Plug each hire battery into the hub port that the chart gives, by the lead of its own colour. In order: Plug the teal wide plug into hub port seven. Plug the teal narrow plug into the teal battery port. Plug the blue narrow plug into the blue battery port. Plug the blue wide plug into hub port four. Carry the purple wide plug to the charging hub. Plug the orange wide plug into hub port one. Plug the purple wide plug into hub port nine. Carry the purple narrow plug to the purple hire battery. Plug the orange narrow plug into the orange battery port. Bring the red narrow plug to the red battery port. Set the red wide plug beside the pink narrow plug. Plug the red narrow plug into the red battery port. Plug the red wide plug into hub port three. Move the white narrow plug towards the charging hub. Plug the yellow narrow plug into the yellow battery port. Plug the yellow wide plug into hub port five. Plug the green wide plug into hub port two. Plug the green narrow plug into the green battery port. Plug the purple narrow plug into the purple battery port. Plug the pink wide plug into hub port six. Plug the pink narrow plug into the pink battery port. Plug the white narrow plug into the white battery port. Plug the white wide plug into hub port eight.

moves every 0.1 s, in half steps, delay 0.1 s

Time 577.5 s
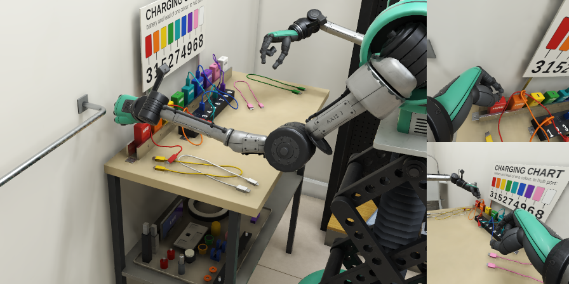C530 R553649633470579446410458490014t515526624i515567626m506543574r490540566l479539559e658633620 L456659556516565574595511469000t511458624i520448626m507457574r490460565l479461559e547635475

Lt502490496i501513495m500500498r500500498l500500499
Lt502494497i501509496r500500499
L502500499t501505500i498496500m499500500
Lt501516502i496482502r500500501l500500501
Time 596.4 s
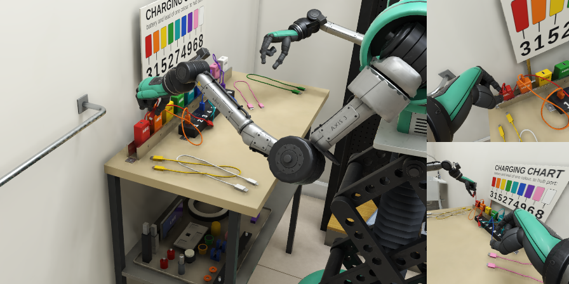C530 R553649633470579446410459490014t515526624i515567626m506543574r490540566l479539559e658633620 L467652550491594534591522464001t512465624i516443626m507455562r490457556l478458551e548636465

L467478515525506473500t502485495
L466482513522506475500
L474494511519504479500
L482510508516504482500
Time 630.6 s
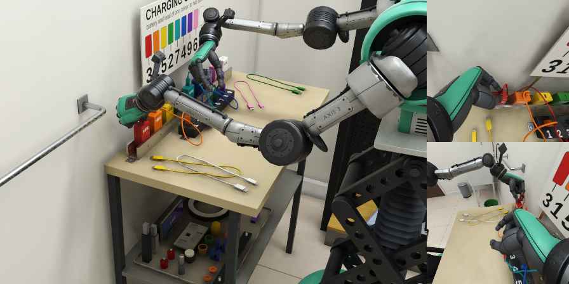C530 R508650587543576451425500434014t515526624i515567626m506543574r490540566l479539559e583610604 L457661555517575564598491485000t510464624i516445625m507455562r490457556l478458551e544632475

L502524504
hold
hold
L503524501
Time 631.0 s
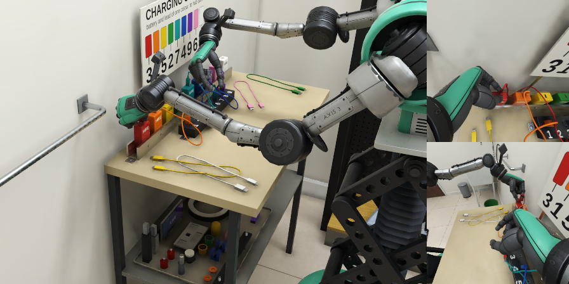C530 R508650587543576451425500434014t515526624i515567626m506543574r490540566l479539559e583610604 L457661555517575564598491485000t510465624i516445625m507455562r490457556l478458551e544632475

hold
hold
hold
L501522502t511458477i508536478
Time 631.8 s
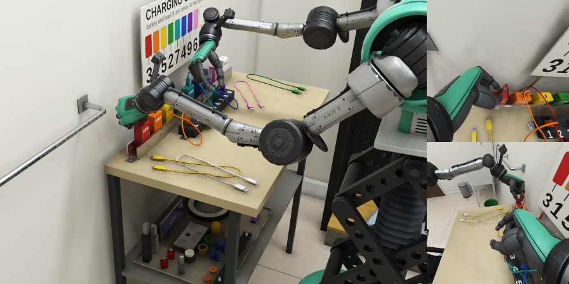C530 R508650587543576451425500434014t515526624i515567626m506543574r490540566l479539559e583610604 L457661555517575564598491484000t510464624i517445625m507455562r490457556l478458551e544632475

L503524503
L502522504
L500520500
hold
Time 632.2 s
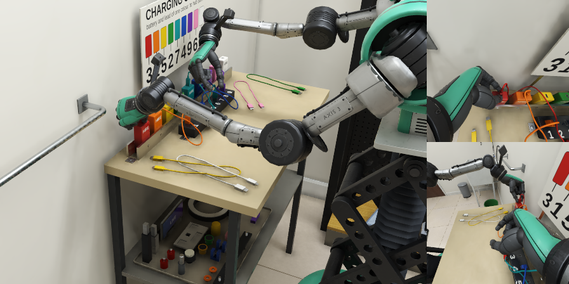C530 R508650587543576451425500434014t515526624i515567626m506543574r490540566l479539559e583610604 L457662555517575564598490485000t510464624i517445625m507455562r490457556l478458551e544632475

L501522502
hold
L503520501
hold
hold
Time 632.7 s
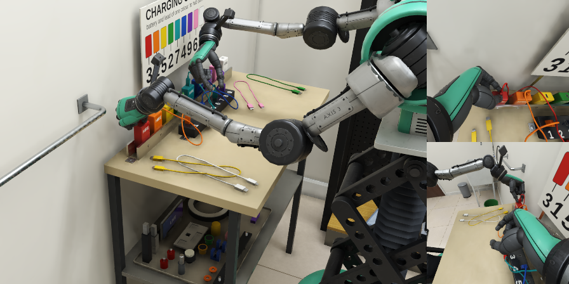C530 R508650587543576451425500434014t515526624i515567626m506543574r490540566l479539559e583610604 L457662555517575564598491485000t510464624i517444625m507455562r490457556l478458551e544632475

hold
L503522501
hold
hold
L501524502
hold
Lt510458477i508539475
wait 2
L500512500t505477491i503522490
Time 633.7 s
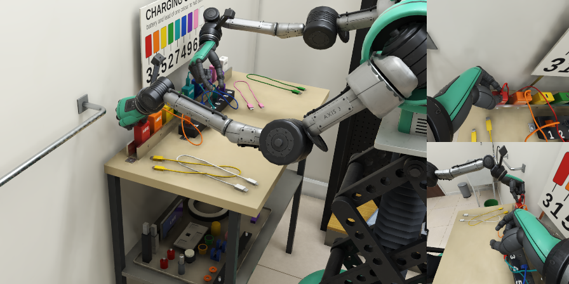C530 R508650587543576451425500434014t515526624i515567626m506543574r490540566l479539559e583610604 L457662555517575564598491485000t510464624i517445625m507455562r490457556l478458551e544632475

L500502500t501500500i499500500
L500500500t500501500i499499500
L500500500t500501500i499498500
L500496496t501501500i500498500
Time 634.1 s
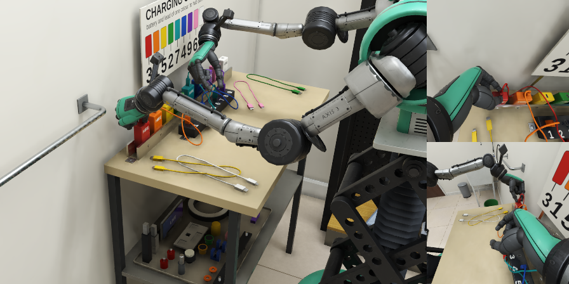C530 R508651587543576451425500434014t515526624i515567626m506543574r490540566l479539559e583610604 L456662555518575563598490485003t510467624i516443626m507455562r490457556l478458551e544632475

L499486492t501502500i500498500
L496474486t502507499i499492499m500501504r500500503l500501501
L496464482t503505500r500501504l500502505
L498452475t503503500i499495500m500501508r500503504l500501504
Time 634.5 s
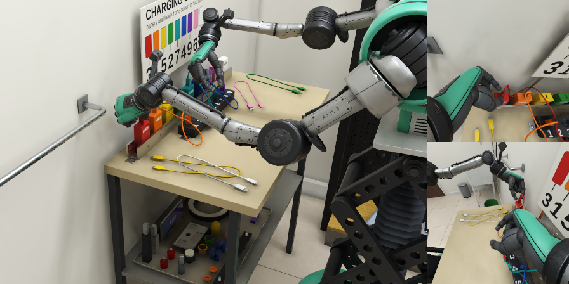C530 R508651587543576451425500434014t515526624i515567626m506543574r490540566l479539559e583610604 L456658553518575563598490485009t511471624i516437625m507455565r490458558l478459552e543632474

L500440470m499500505r500502505
L501432462t502500500m499499504r500500504l501500502
L508432459500502500500m500500502r500500504
L528452455501506502500m500500502l500500502
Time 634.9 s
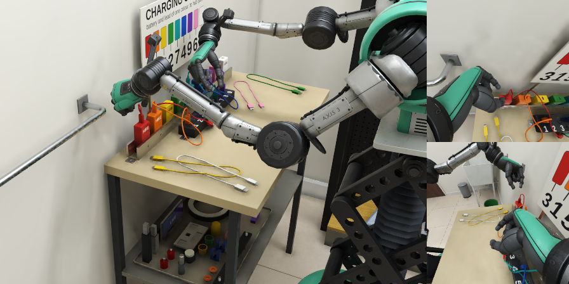C530 R508651587543576451425500434014t515526624i515567626m506543574r490540566l479539559e583610604 L456646546518575563598490485013t514473624i515434626m506456571r490460563l478460556e542630469

L551474451501508506500m500500502r500500502l500500502
L574498450502512510500m500500502
L588512446502514510500
L594518445504516509500
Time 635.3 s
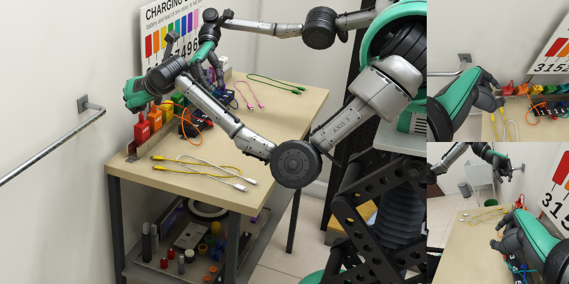C530 R508651587543576451425500434014t515526624i515567626m506543574r490540566l479539559e583610604 L468641536517576563598496479012t515473624i516434626m506456573r490460566l478460558e548635458

L595518447504516509500m500500501l501501501
L593520448502516510500
L587520450502516510500
L571514462503514507500
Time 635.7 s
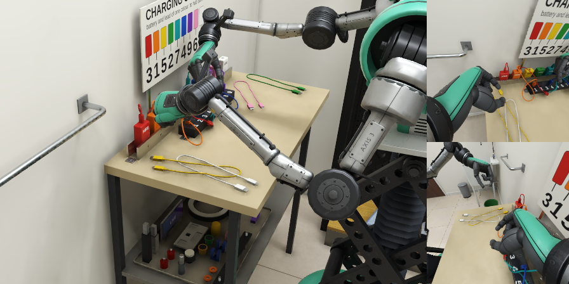C530 R508651587543576451425500434014t515526624i515567626m506543574r490540566l479539559e583610604 L487645524518576562595504468012t515473624i516434626m506456574r490460566l479461559e564641441

L548510475502510504500
L525506487
L507504495500502500500
L500500500
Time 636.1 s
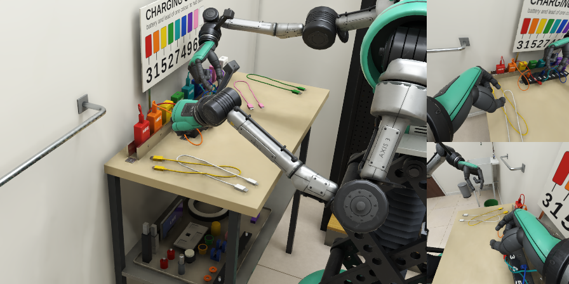C530 R508651587543576451425500434014t515526624i515567626m506543574r490540566l479539559e583610604 L496647520519576562593507464012t515473624i516434626m506456574r490460566l479461559e574641433

hold
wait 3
L502502499
hold
hold
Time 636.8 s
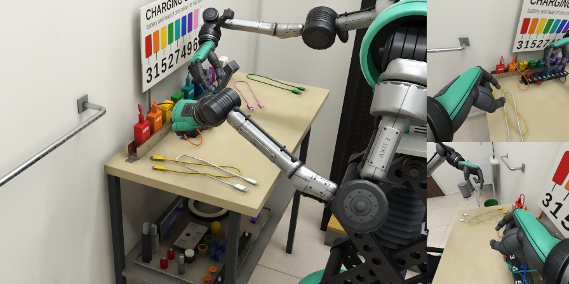C530 R508651587543576451425500434014t515526624i515567626m506543574r490540566l479539559e583610604 L496647520519576562593507463012t515473624i516434626m506456574r490460566l479461559e574641433

hold
R500498500501504502500t500501500i500497499
R500498500504510505500t500506499i500492498m500500499r500500499l500500499
R503496501506518508500t500502500i500498500m500500501r500500501l500500501
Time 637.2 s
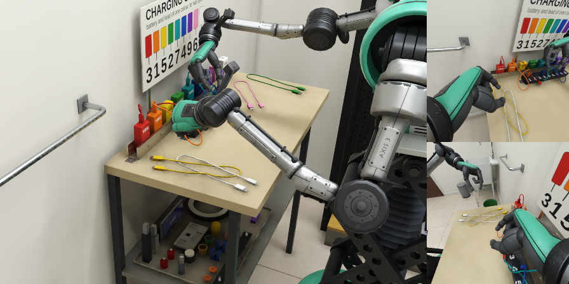C530 R508651587541577451423500436013t515527624i515566625m506543574r490540566l479539559e583611604 L496647519519576562593507463012t515473624i516434626m506456574r490460566l479461559e574641433

R504494498507524512500t500503500i500498500m500501500r501500500l500500501
R506494499509530516500t501506499i501495499m500500499r500500498l500500499
R505494498512532517500t500500501i500501500m500500501r499500500l501500500
R505492498512532517500t500498500m500500501r500500501l501500500
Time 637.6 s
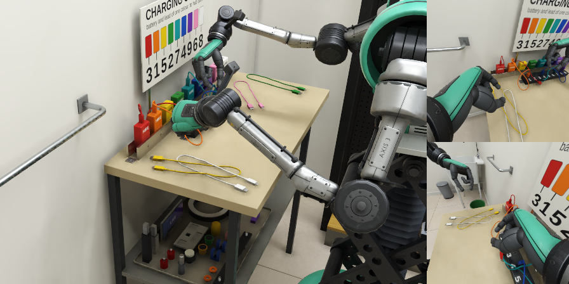C530 R508650587524583450413496451005t516532624i516560625m506543573r490540565l479539559e594624608 L496647520519576562593507463012t515473624i516434626m506456574r490460566l479461559e574641433

R504492498510532517500i499504501r500500501l500500501
R504494498510532517500
R505496498512532517500
R505494496512532517500
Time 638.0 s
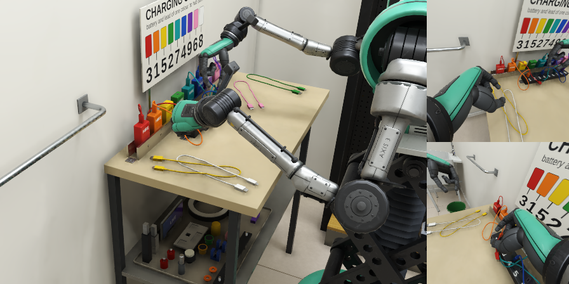C530 R508649587502589455405488472010t515529624i515564625m506544574r490540566l479539560e607633610 L496647520519576562593507463012t515473624i516434626m506456574r490460566l479461559e574641433

R503494497512532517500
R503496497512532517500
R503498497512532517500
R505496496510532517500
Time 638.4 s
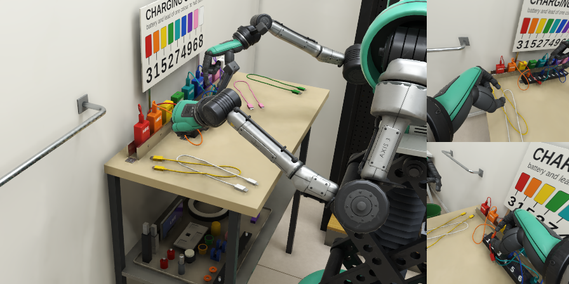C530 R508648586481592465403478494010t515529624i515564626m506544574r490540566l479539560e617639610 L496647520519576562593507463012t515473624i516434626m506456574r490460566l479461559e574641433

R505496496510532517500
R503498497512534517500
R502502495514534516500
R499506494514532516500
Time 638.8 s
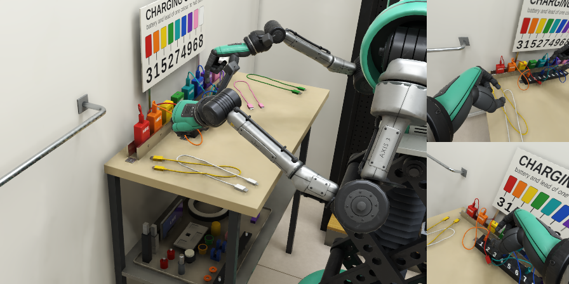C530 R508647586463590479407465515010t515529624i515564626m506544574r490540566l479539560e625645605 L496647520519576562593507463012t515473624i516434626m506456574r490460566l479461559e574641433

R499512494514532516500
R499520494514534516500
R500526496515534513500e517522440
R498536495516534511500e513514459
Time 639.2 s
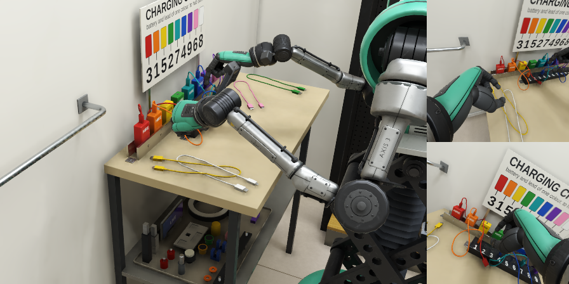C530 R507649586451587495416454530010t515529624i515564626m506544574r490540566l479539560e629651592 L496647520519576562593507463012t515473624i516434626m506456574r490460566l479461559e574641433

R496544495516534511500e507508471
R496552495516534511500e503506472
R498554495515530509500e498504475
R499554494513524505500e492502486
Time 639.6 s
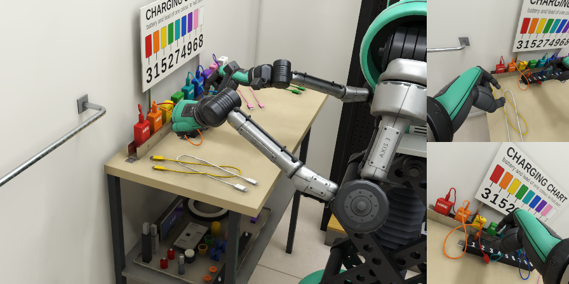C530 R506660585446582520431443545010t515529624i515564626m506544574r490540566l479539560e631653585 L496647520519576562593507463012t515473624i516434626m506456574r490460566l479461559e574641433

R498550496508518503500e488500499
R500538500505512502500e489498505
R501526502503508501500e492496508
R500512500503504501500e494496507
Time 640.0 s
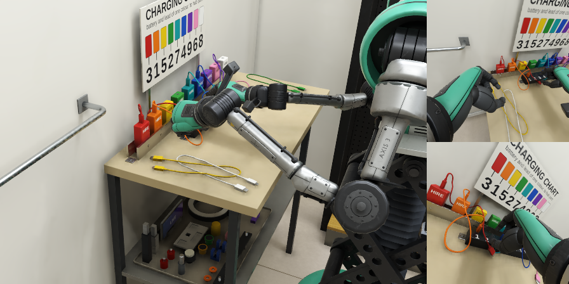C530 R506669585447579531438439549010t515529624i515564626m506544574r490540566l479539560e629653584 L496647520519576562593507463012t515473624i516434626m506456574r490460566l479461559e574641433

Re497498503
hold
hold
hold
R499508503
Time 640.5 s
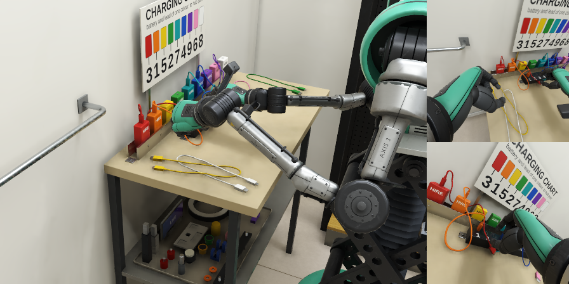C530 R506670585447578532439438549010t515529624i515564626m506544574r490540566l479539560e628652584 L496647519519576562593507463012t515473624i516434626m506456574r490460566l479461559e574641433

R498520505e496496515
R495530509e492494526
R492534512e489494520
R491532509e490494511
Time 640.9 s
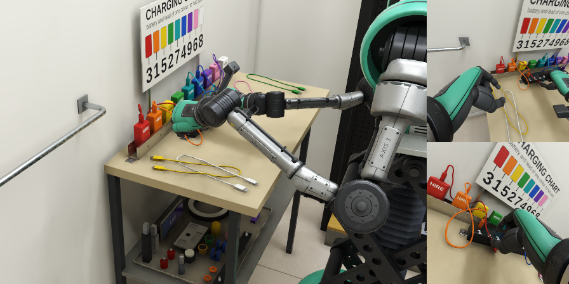C530 R506675586447578532439438549010t515529624i515564626m506544574r490540566l479539560e627652587 L496647520519576562593507463012t515473624i516434626m506456574r490460566l479461559e574641433

R490520507e488494512
R493514503e489494514
R495510504e490494513
Re495496509
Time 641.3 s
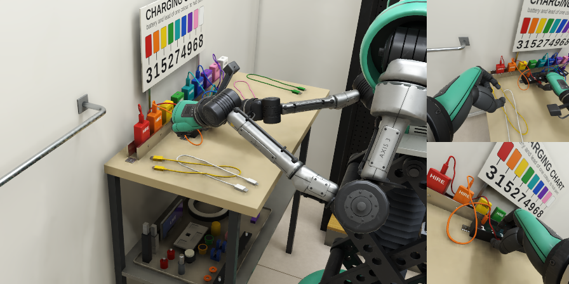C530 R504679588447578532439438549010t515529624i515564626m506544574r490540566l479539560e625651590 L496647519519576562593507463012t515473624i516434626m506456574r490460566l479461559e574641433

hold
hold
L500498500
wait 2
Rt500504500i501495500
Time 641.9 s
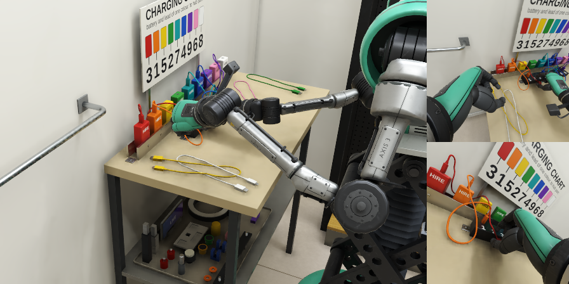C530 R504680588447579532439438549010t515529624i515564626m506544574r490540566l479539560e624650591 L496647520519576562593507463012t515473624i516434626m506456574r490460566l479461559e574641433

hold
Rt500504500i501494500
Rt500503500i500495500
Rt500503500i500495500
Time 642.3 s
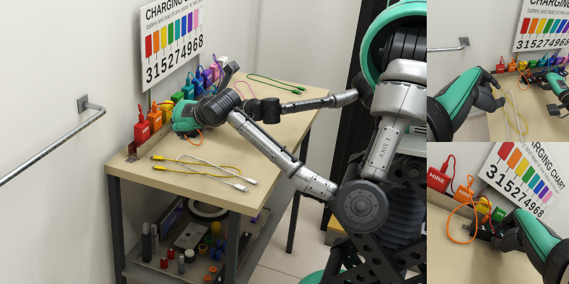C530 R504680588447579532439438549003t515533624i516559626m506544574r490540566l479539560e624650591 L496647520519576562593507463012t515473624i516434626m506456574r490460566l479461559e574641433

Rt499503500i500494500
Rt500503500i501494499
Rt500504501i501494499
Rt500504500i501494498
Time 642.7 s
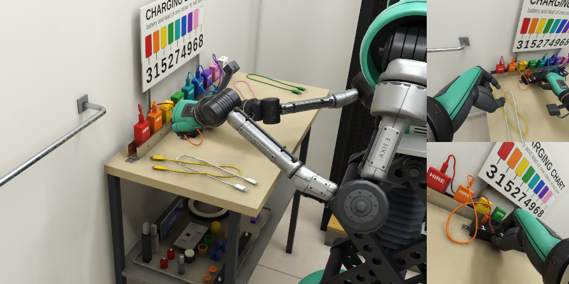C530 R504680588447579532439438549000t515536624i517553626m506544574r490540566l479539560e624650591 L496647520519576562593507463012t515473624i516434626m506456574r490460566l479461559e574641433

Rt500505500
Rt500507499
Rt500504499i500498499
Rt501508497i502490497m500500499r500500499l500500499
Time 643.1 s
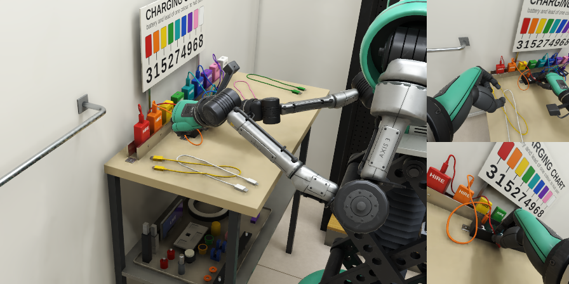C530 R504680588447579532439438549000t515539625i516554626m506544574r490540566l479539560e624650591 L496647520519576562593507463012t515473624i516434626m506456574r490460566l479461559e574641433

Rt501514495i503484494m500500497r500500497l501500497
Rt502517493i504481492
Rm500500497r500500497l501501497
Rm500500497r500500497l501500497
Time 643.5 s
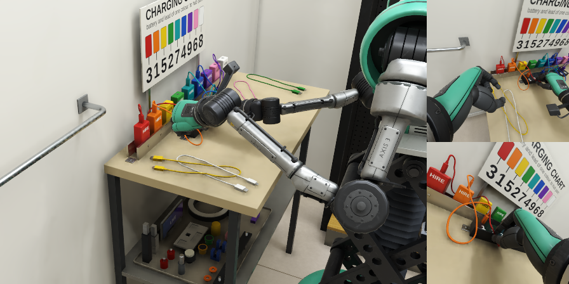C530 R504680588447579532439438549000t515539625i516553626m506544572r490540563l479539557e624650591 L496647520519576562593507463012t515473624i516434626m506456574r490460566l479461559e574641433

R502498499m500500497l501500498
R507496497m500500497r500500497l500500498
R513494494499498498500m500500497l500500498
R518494492499498494500m500500497r500501497l500500498
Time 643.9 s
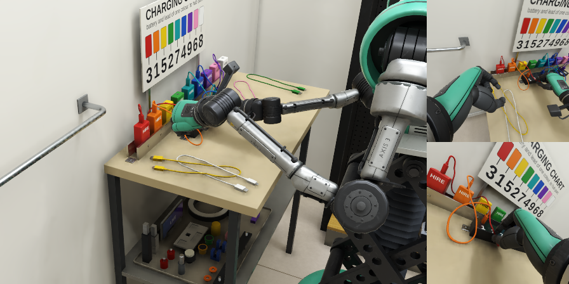C530 R504679587447579532438439549000t515539625i516553626m506544568r490540560l479539554e625650591 L496647520519576562593507463012t515473624i516434626m506456574r490460566l479461559e574641433

R520496491502498484500i503482493m500500497l500501498
R519500494502496475500m500500497r500501498
R514502498503494468500m500501498r500501499l500501499
R513502499503494466500m500501498l500501499
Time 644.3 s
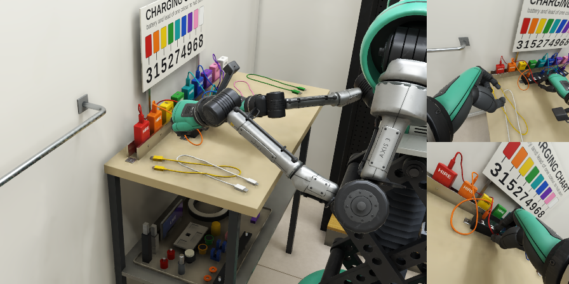C530 R508679586455584531431445548000t518539625i521551626m506544565r490541557l479540552e626650591 L496647520519576562593507463012t515473624i516434626m506456574r490460566l479461559e574641433

R512504497503494466500r499501499
R514506496504494463500r499501499l500501499
R515504495504492463500
R517504495504492463500r500501499
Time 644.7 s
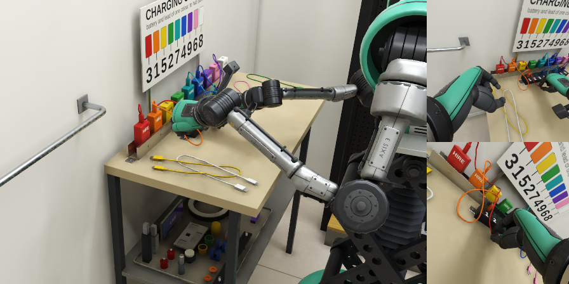C530 R512680586476592532418463543000t519539625i523551626m506545563r490542556l478541551e623649592 L496647520519576562593507463012t515473624i516434626m506456574r490460566l479461559e574641433

R517504495504494465500
R519506494503494466500e470488507
R521506493502494464500e467482519
R522506495504494463500e465480515
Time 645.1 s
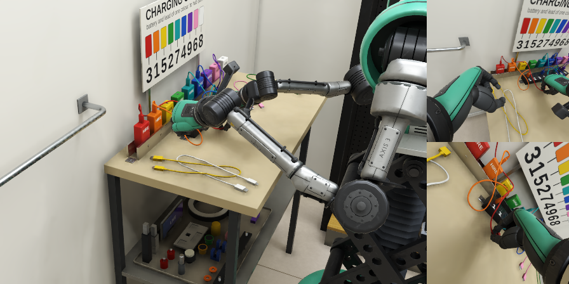C530 R517682584501594533408488538000t519539625i523551626m506545563r490543556l478542551e618648592 L496647520519576562593507463012t515473624i516434626m506456574r490460566l479461559e574641433

R519506494503494468500e473486503
R515504494501496478500
R509502496501498487500
hold
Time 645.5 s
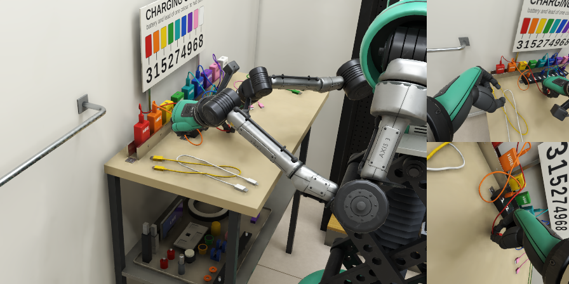C530 R521683583519592535406506534000t519539625i523551626m506545563r490543556l478542551e612645594 L496647520519576562593507463012t515473624i516434626m506456574r490460566l479461559e574641433

hold
hold
hold
hold
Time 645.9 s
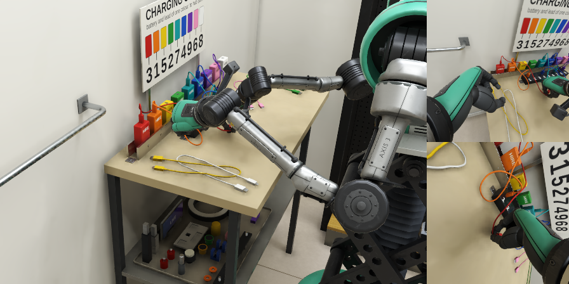C530 R522683583520591536406507534000t519539625i523551626m506545563r490543556l478542551e612645594 L496647520519576562593507463012t515473624i516434626m506456574r490460566l479461559e574641433

R500506500
R500514500
R500516500
R500514500
